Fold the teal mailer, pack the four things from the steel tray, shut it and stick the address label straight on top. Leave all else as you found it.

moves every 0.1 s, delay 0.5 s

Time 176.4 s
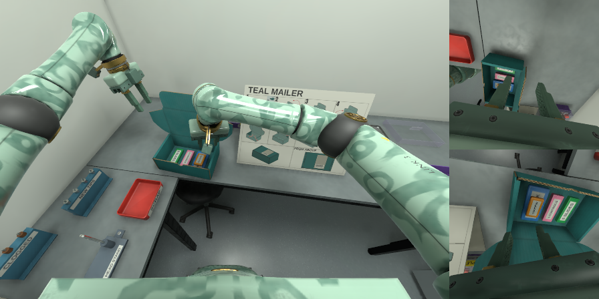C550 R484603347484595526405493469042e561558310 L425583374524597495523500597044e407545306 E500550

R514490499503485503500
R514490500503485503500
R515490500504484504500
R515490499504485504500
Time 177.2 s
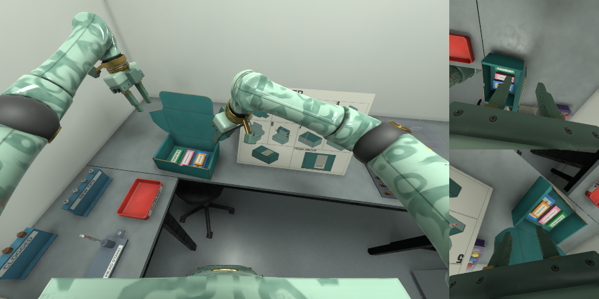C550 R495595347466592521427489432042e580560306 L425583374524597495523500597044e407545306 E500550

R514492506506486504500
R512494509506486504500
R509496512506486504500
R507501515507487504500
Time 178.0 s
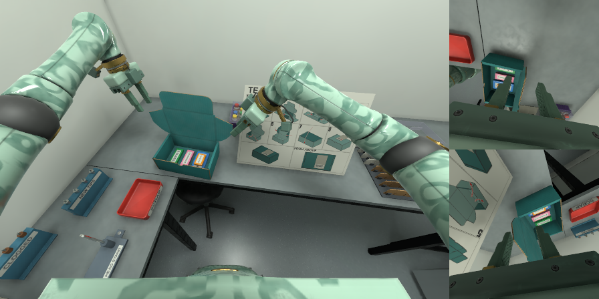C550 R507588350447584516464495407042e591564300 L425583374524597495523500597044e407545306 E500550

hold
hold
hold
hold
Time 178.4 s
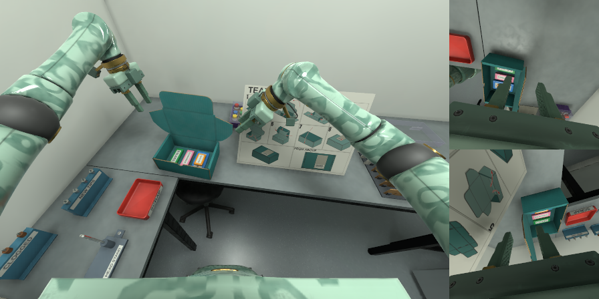C550 R509590355442580514476500403042e591567299 L425583374524597495523500597044e407545306 E500550

R493508501 L503508499500500500497
R487518503500500500497 L506517499500500500496
R484523504 L507523499
R485521504 L506521500500499500500
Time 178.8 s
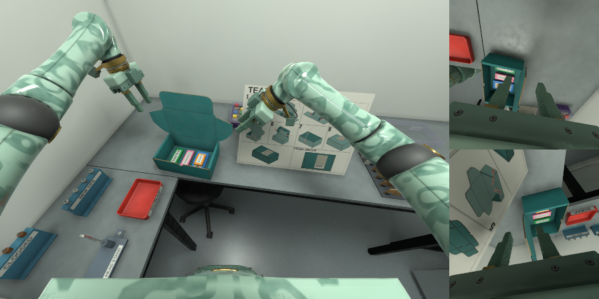C550 R509590355442580515476501403042e591567299 L425583374524597495523500597044e407545306 E500550

R490512502 L505512499
R496504500500500500500 L503503499
hold
R501499500500500500461 L500500499500500500460
hold
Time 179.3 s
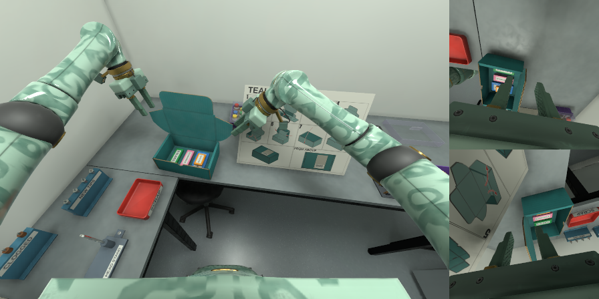C550 R504597357442580514477500403039e586571299 L427590374524597495523500597040e408550306 E500550

hold
R500499499
hold
hold
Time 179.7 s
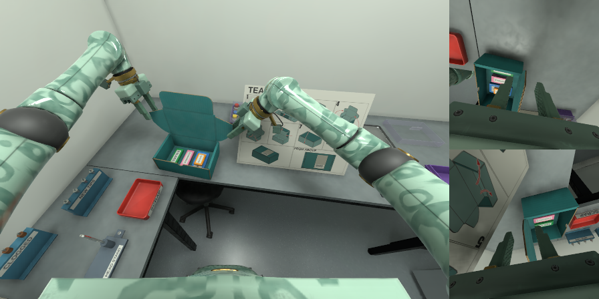C550 R502599357442580514477500403026e585572300 L428592374524597495522500598030e407551306 E500550

hold
hold
hold
hold
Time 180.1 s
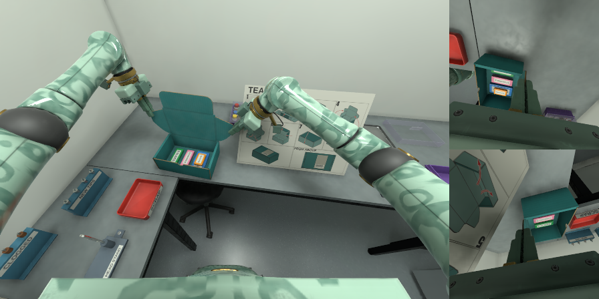C550 R502599357442580514477500403002e585572300 L428592374524597495522500598002e407551306 E500550

R499499495501508500500 L499499496501493500500
R498499492501515500500 L498499492501485500500
R497499490501518500500 L498499489501481500500
R497499490500519500500 L499499489500481500500
R496500491500519500500 L500500490500481499500
R496500491500519500500 L501500490500481499500
R495500492500519500500 L501499489501481499500
R494500492500519500500 L501499489501481500500
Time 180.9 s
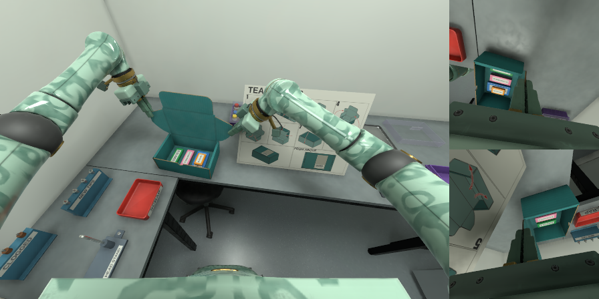C550 R502599355444580523464501407002e587573298 L428592372524597499509499600002e401554302 E500550

R493500492500519500500 L502499490500481500500
R493500493500519500500 L503500491500481499500
R493500494500519500500 L504500491501481499500e491505491
R492500494500519500500 L505499491501482499500
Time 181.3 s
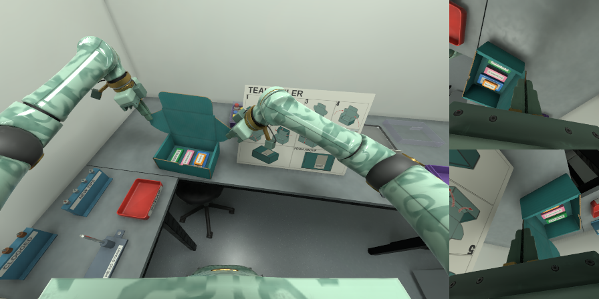C550 R500599351454579540437502422002e587574297 L428593367524597507478498598002e393556296 E500550

R492500494500519500500 L505499492500482499500
R492501495500518500500 L506499492500482499500
R492501496500518501500 L506499492501481499500
R491500496501519501500 L507499492501481499500
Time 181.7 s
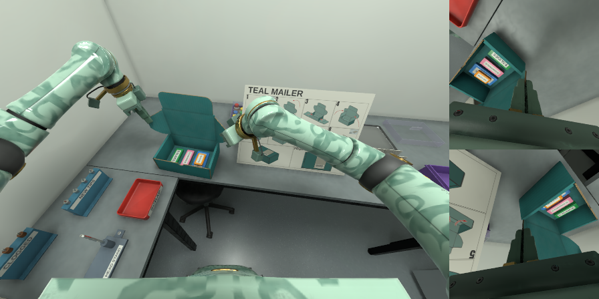C550 R497600349466579551418502442002e582575299 L429593363522597514452498588002e387557292 E500550

R491500497500519500500 L507499493501482499500
R490500497500518500500 L507499494500482499500
R490500498501518501500 L508499495500482498500
R491500498501519501500 L509499495501481498500
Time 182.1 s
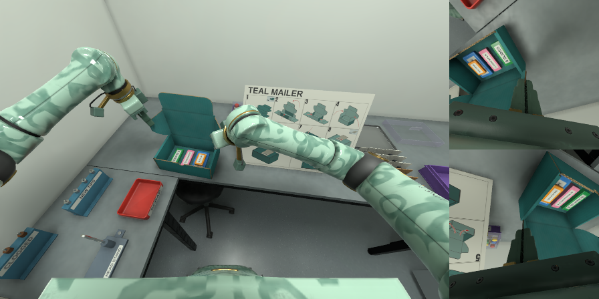C550 R493600347480578559406502466002e573577301 L431593360518596520431498572002e385558289 E500550

R491500499501519501500 L509499494501481499500
R491501500500518501500 L509499495501482499500
R491501500500518501500 L510500496501482498500
R492501500501517500500 L509500497501483498500
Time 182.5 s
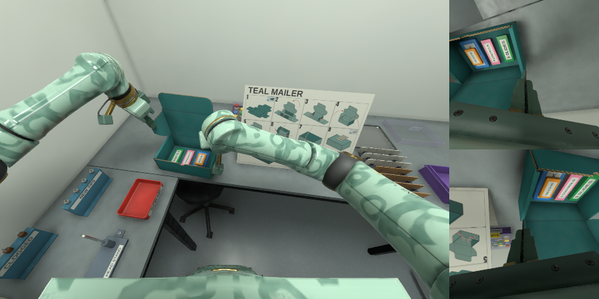C550 R490600346495578563401502490002e560579301 L434593358513596524416498554002e384557289 E500550

R494502498504511499500 L505501495504489498500
R497504496507504499500 L501503493508496498500
R499505495509500498500 L499504492510500497500
R499506494510500497500 L499505493510501497500
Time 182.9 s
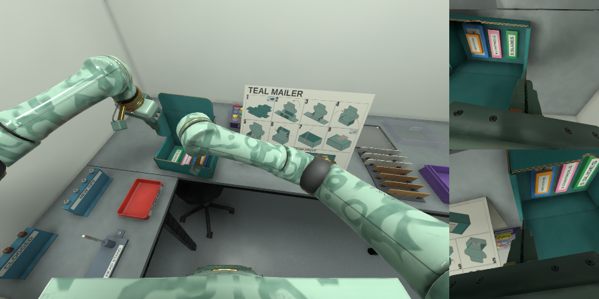C550 R486600346511577563402500517002e546581299 L437593356508596528404499529002e385556290 E500550

R499506495510500497500e502503499 L499506493510501497500
R499507495510500497500 L499506493509500498500
R500507496510499497500e501506496 L499506493509501498500
R500507495510499497500e500511492 L498506493509501498500
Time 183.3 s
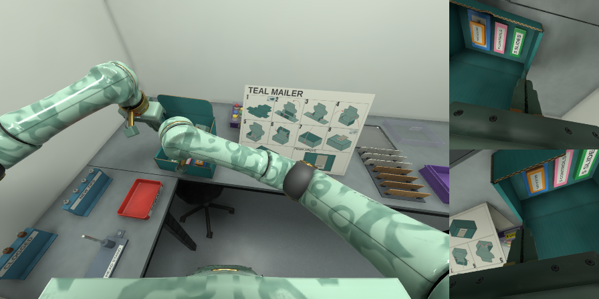C550 R484601345520570568405498530002e542582297 L439595354507592538401501516002e382558286 E500550

R500507495510499497500e500513491 L498507494509501498500
R500507496510499496500e500513490 L498507494509501498500
R500507497510499496500e500511490 L498507495509502498500
R501507497509499496500e501510491 L498507494509502499500
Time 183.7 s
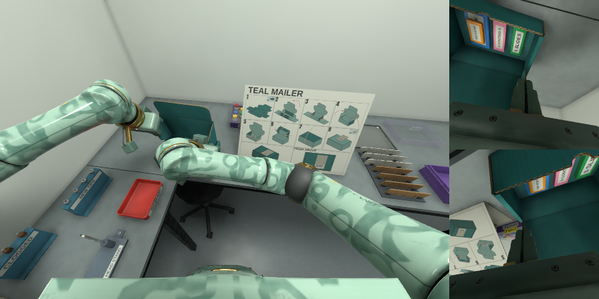C550 R484603343522560576405498530002e543584296 L439597351510586549401502517002e377561279 E500550

R501507496510499496500e501510491 L498508495509502499500
R501508497510499496500e501510491 L498509495510502499500
R501507498510498495500e501510491 L498508496510502499500
R501507498509498496500e502509492 L498508495508502499500
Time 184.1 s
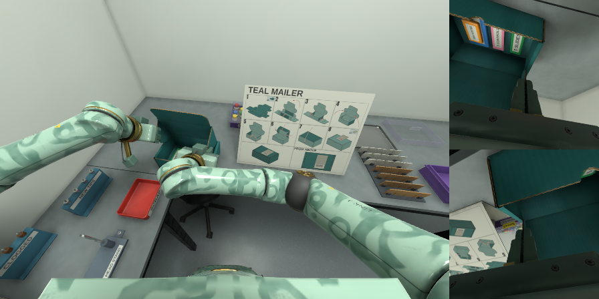C550 R483607342523546586404498527002e543589293 L438601349514577562402502519002e372564271 E500550

R501504498 L499505497505501499500
R501501499502500498500
R501500500500501499500 L500500499
hold
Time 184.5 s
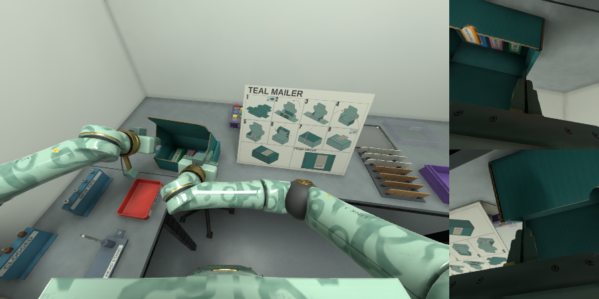C550 R484609341523534591403498525002e544593289 L437604348516568572402500522002e369566264 E500550

R500500500 L500500499499500500512
L500499498
L499496495
L496487485
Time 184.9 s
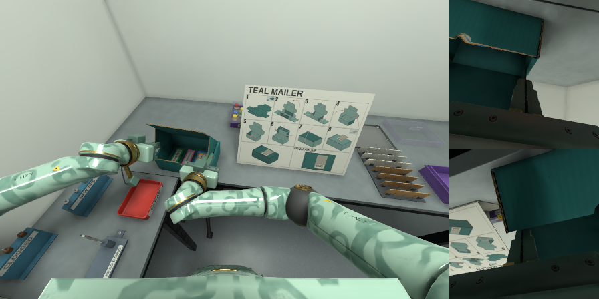C550 R484611340522528594403500523002e544594288 L436605347518562576403500523002e369567262 E500550

L491480477
L476483484
L464489496500501501503
L471482503500503503500
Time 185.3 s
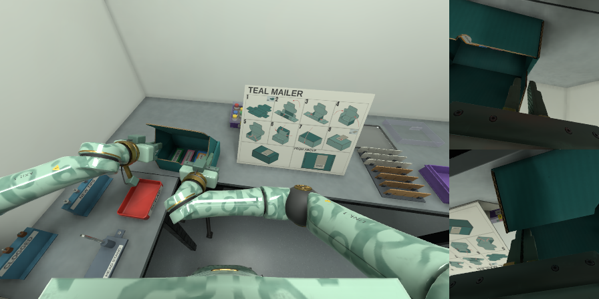C550 R484611340522528594403499523002e544594288 L436605346518563576403500523014e368566261 E500550

L487472504499505506506
L499469503499508510500
L504473502499510513505
L507477502499511513500
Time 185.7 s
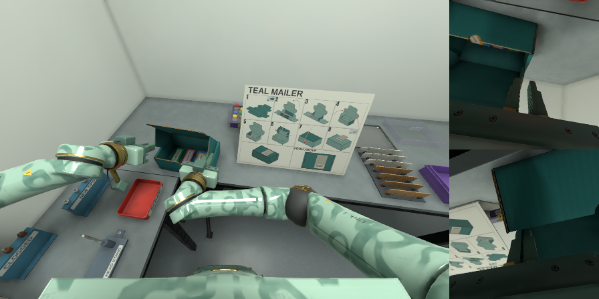C550 R484611340522528593403500523002e544594288 L427599340518563576403499524016e362556253 E500550

L508478502499511513505
L509478502499511513500
L510478501499511513505
L510479501499512513500
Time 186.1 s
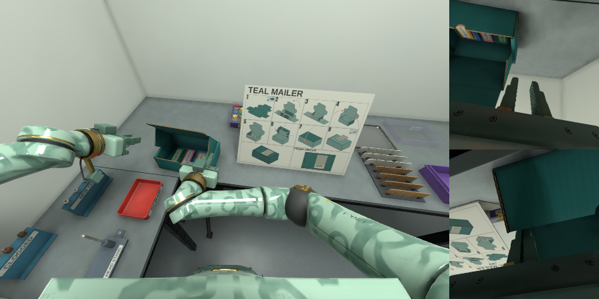C550 R484611340522528593403500523002e544594288 L424589341518566573406490532028e361551253 E500550

L510479502498512513505
L511479502498512512500
L512479502499512512505
L514481502499512512500
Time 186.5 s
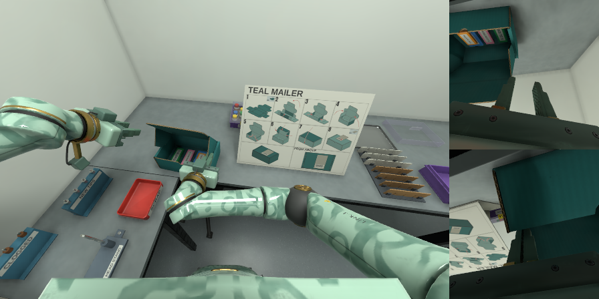C550 R484611340522528593403500523002e544594288 L428579342517570570416473547038e363551259 E500550

L516484503498512512505
L519488504498512512500
L521491504499513511504
L523495504499513511500
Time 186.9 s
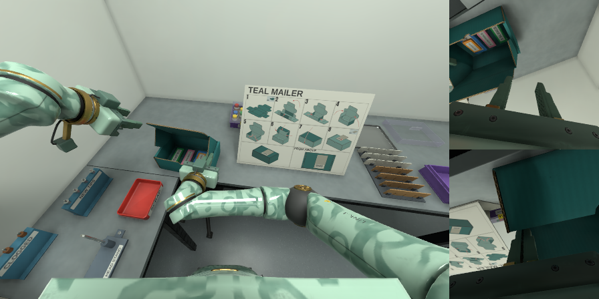C550 R484611340522528593403500523002e544594288 L432571343516574565432460561047e367549268 E500550

L523498504498513511500
L523502504498513511500
L523504504498514510500
L523505504498514510500
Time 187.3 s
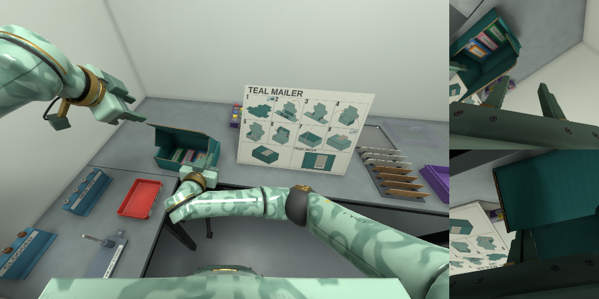C550 R484611340522528593403500523002e544594288 L439565344514578561452451573056e373547279 E500550

L523506504498514510500
L523508504498514510500
L522509503498514510500
L521510503498514509500
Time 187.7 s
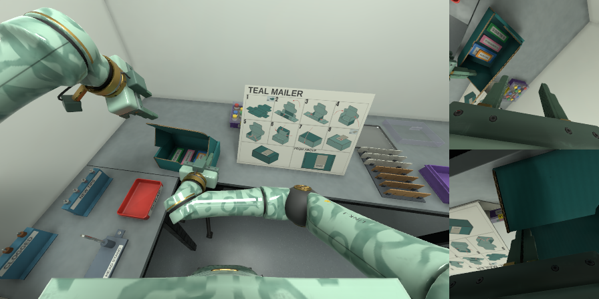C550 R484611340522528593403500523002e544594288 L449565346512582556475448582056e381546289 E500550

L520510503499513508500
L513506502499508505500
L505502501500503502500
hold
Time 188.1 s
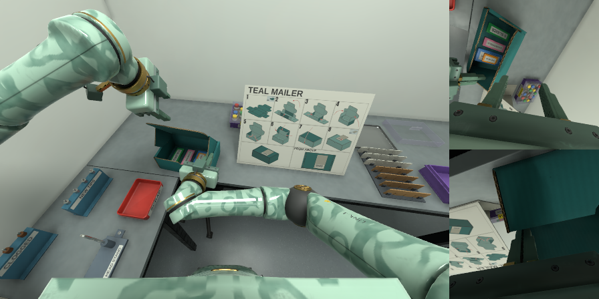C550 R484611340522528593403500523002e544594288 L459568348511586550503449586056e390546296 E500550

L499500499500500500500
hold
hold
L498504492501501500504
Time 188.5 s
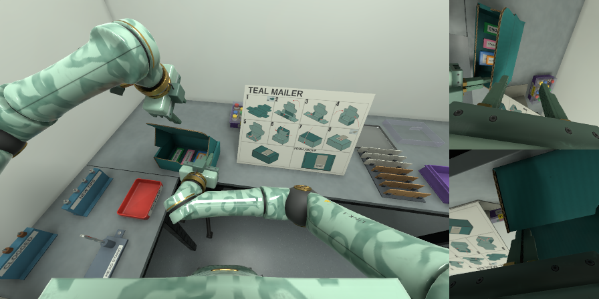C550 R484611340522528593403500523002e544594288 L465571349510587548518451585056e395547300 E500550

L496511485502503499500
L495517481503502499500
L495522482504501499500
L497528487505500499500
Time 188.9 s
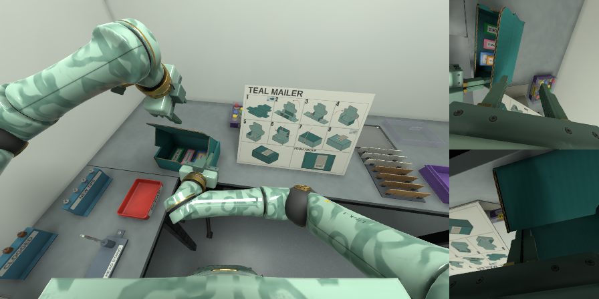C550 R484611340522528593403500523002e544594288 L465571349510587548519451585056e395547300 E500550

L498532492504500499500
L500533501504500499500
L502531508504500500491
L503527512504500500500
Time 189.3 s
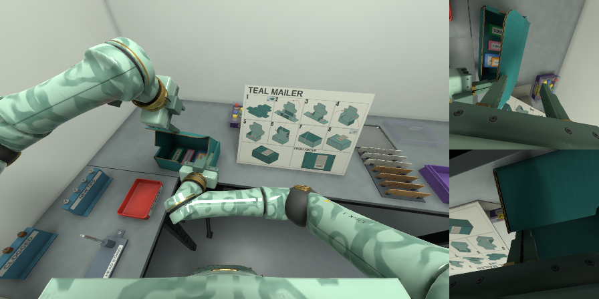C550 R484611340522527594403500523002e544594288 L463578341513584552520446582060e389552295 E500550

L504522513503500500482
L504517515
L504514516500500500484
L503510515
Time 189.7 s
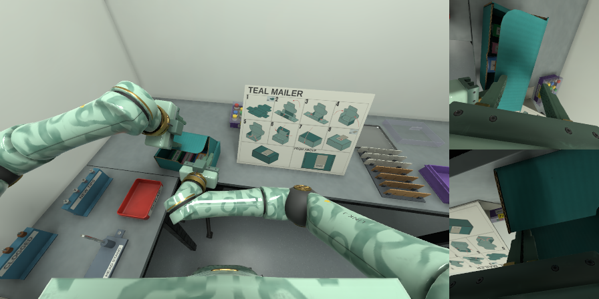C550 R484611340523527594403500524002e544594288 L463589342514581557519442579057e388562291 E500550

L503509511499500500490
R499498499 L502506508499500500490
L501506505499500499495
hold
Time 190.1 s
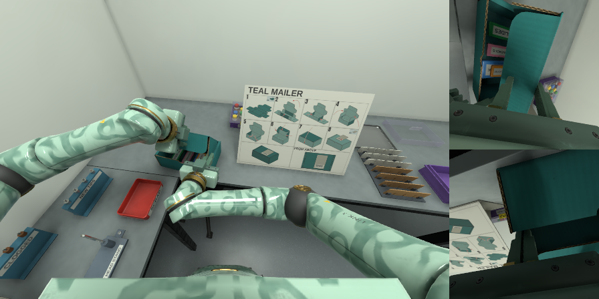C550 R484611340523528593403501524002e543594288 L464595348514579560519439577026e390566291 E500550

hold
hold
R499498498501499501512
R498497494500499501500
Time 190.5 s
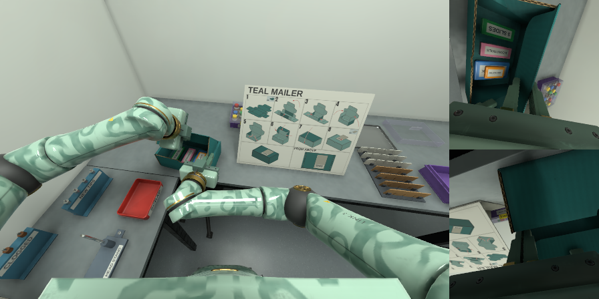C550 R484611340524528593403501524002e543594288 L465597351515579559519439577015e391567291 E500550

R494493480495499503500
R496491469490500504500e495520475 L500503500499500500509
R513493470485500504500 L498505496499502500500
R531494480484499504500 L497507491499504500511
R531484498487494500500 L496510487498503501500
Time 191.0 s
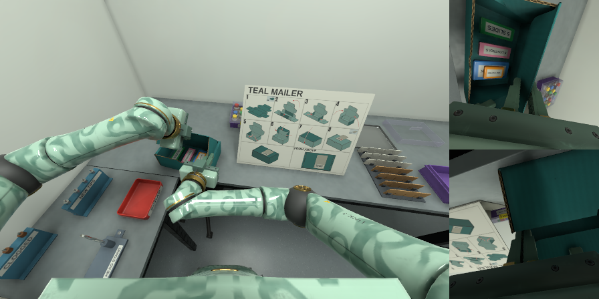C550 R484611340523528593403501524014e543595287 L465597351515579559519439577015e391567291 E500550

R522471514491489494500 L496511484496501501504
R517463523493485492500e521482526 L496514484495501501500
R518462523494484493500e525478529 L496515486495500502500
R523462522495483494500 L497515489494500502500
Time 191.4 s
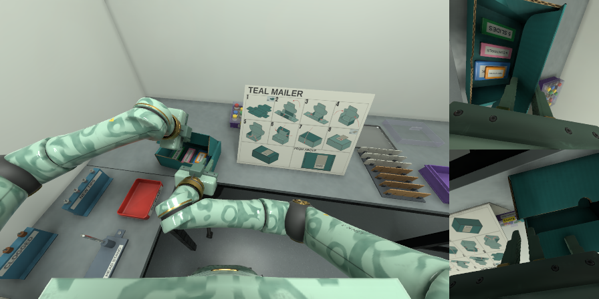C550 R488607328520547586403499523014e547603278 L464599349517580558522440577036e390568290 E500550

R527463521496483494500 L498514492493500502500
R531464519497482495500 L498512494492500502500
R531468516497483496500 L499509496493500503500
R521479509498490497500 L499505498495500502500
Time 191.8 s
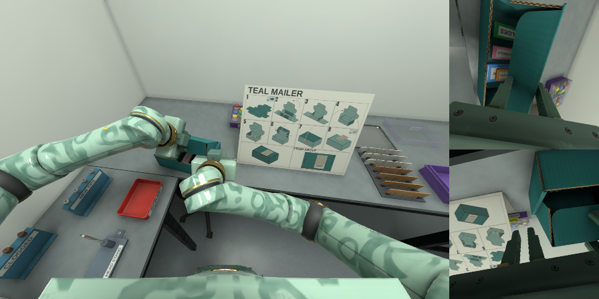C550 R496596334509555583401508506014e556598286 L463603344517583554524443579041e388569287 E500550

R508492503 L500503499
R500499500500500500500e504497501
hold
hold
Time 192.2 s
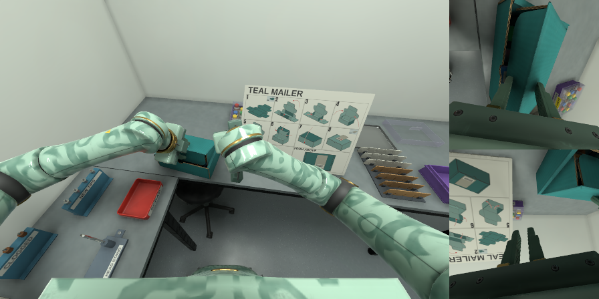C550 R507581343493559580403516480014e574586294 L462608341514587546525451584041e388569288 E500550

hold
hold
hold
R500501500
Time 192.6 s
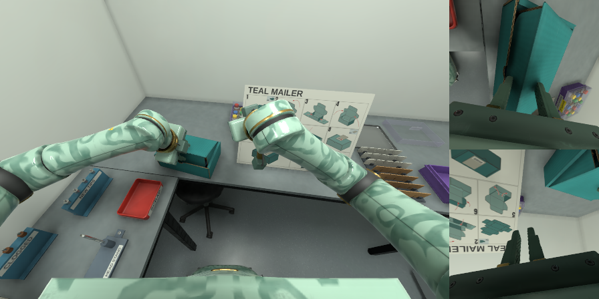C550 R511577344489561579405517474014e577584295 L462608340513589544525454585041e389569288 E500550

hold
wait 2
R517489505500493499500 L499505496497500501519
R534478509500486498500 L497509492494500502525
R545473510500483498500 L498512491492500503500
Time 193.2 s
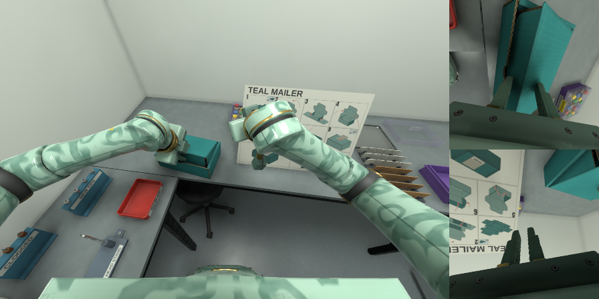C550 R511578344490561579405517474014e577584295 L462608340513589544525454585041e388569288 E500550

R547476507501483498500 L498514492490500503500
R547480505502483498500 L498513494490500503500
R548483504503484498500e548489464 L499511496490500503500
R550486503504484498500e542492459 L500509498490499503500
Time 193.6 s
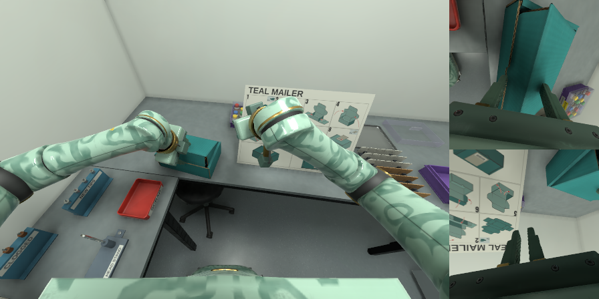C550 R517574346483561577408518466014e587580294 L461610339512590541526457587066e389569288 E500550

R551489502505484498507 L500508499491499503500
R551492501506485498500 L500508500494500502503
R551495500507486498507 L500509501
R551498500508486498500e521496459 L500508501e503508499
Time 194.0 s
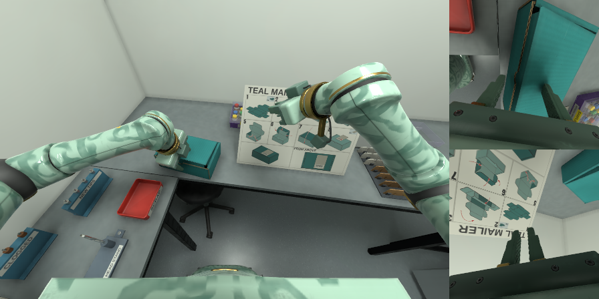C550 R537565349467560572419521445014e609573282 L460615337508596528528470591066e391568290 E500550

R552501500509486498507e513501464 L500506501
R552505500509487497500e507506471 L500495501
R552507500510487497507 L498482502
R551510498511487497500 L491468509496501499500
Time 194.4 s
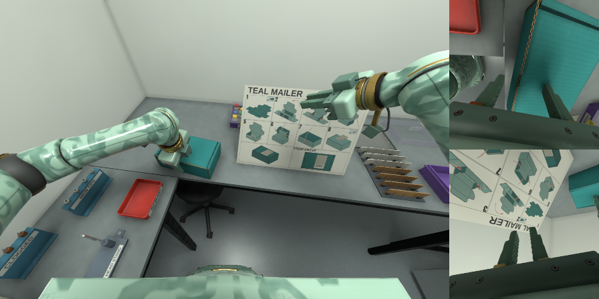C550 R561561350451555568435529430028e623569264 L461617337506598521528478594069e393568293 E500550

R550512497512488497507 L481464517493503499484
R549515497513489496500 L471471525491504498500
R548518498513489495507 L464480531491504498466
R547521498514489495500 L460489533491504498500
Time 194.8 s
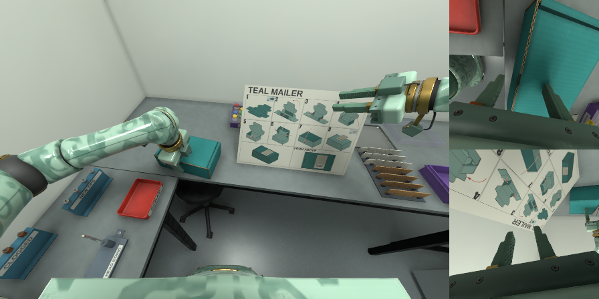C550 R580563349441549565448539424042e627570251 L460614337506598520528479594069e393567292 E500550

R546523497515490495500 L458494531492504498490
R544526498515490495500 L458500527492504498500
R542527499516491495500 L461504521493503499500
R538528499516492495500 L476505512496502499500
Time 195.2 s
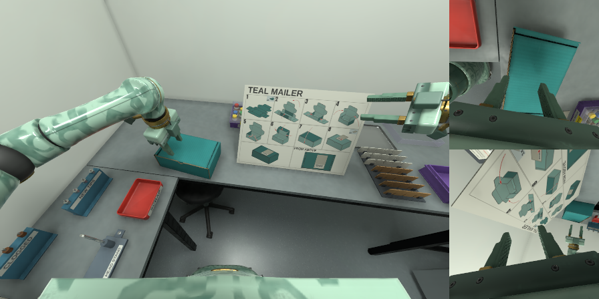C550 R602568348433540562463555425056e625576249 L450602346509599509532489594034e391559294 E500550

R532526499514493495503 L491502504
R518517499508495496500 L498500500500500501500
hold
R498502501500499499500
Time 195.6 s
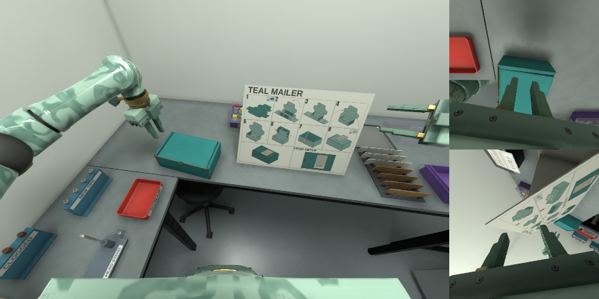C550 R623579347426528561478575438056e622578255 L431602359513599495537500593024e393556296 E500550

L500500499
hold
hold
hold
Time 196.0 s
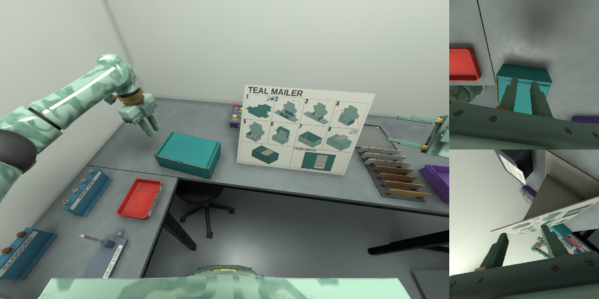C550 R630585346424525560484582445059e621574262 L430602359513599494538500593024e393556297 E500550

B500499500
B502491504
B506478511
B510463518
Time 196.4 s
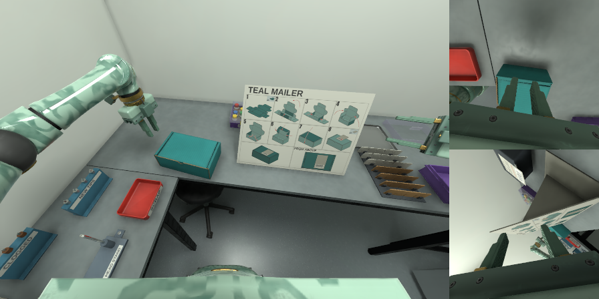C550 R630585347423525559484582445059e621574263 L430602359513599495538500593024e393556297 E500550

B513453522
B514450524
B513454523
B510463518
B506478510
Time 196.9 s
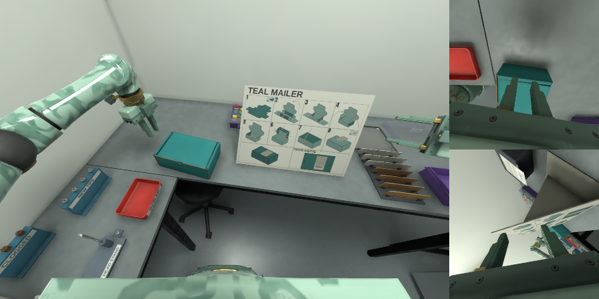C550 R630584347424525559484582445059e624575265 L431602359513599495538500593024e396556297 E500550

hold
hold
hold
hold
